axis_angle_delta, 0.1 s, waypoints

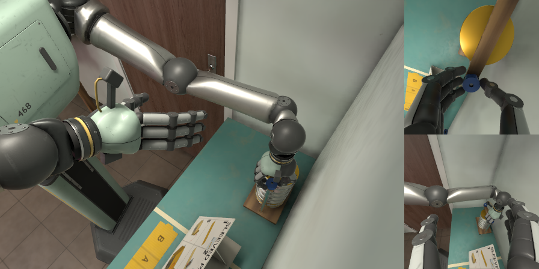R 473 1 646, 35 82 -45, 93 -33 12, 126, tips 0 -75 145, 23 74 147, 0 74 147, -23 74 147. L 706 111 283, 2 0 -100, 100 8 2, 30, tips 0 24 145, 23 -19 146, 0 -24 146, -23 -19 146. Base. Camera 657 -249 988, -25 53 -81, 94 35 -6

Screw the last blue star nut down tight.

right position: -0.1 -0.1 0.0; rotation: 0.03 -1.00 -0.04 0.1
left position: -0.2 -0.1 0.1; rotation: 0.00 0.00 -1.00 20.5; gripper: 2.9; thumb: 0.0 0.0 -0.1; index: 0.0 -0.1 0.0; middle: 0.0 -0.1 0.0; ring: 0.0 0.0 0.1
base: 0.0 0.0 0.0
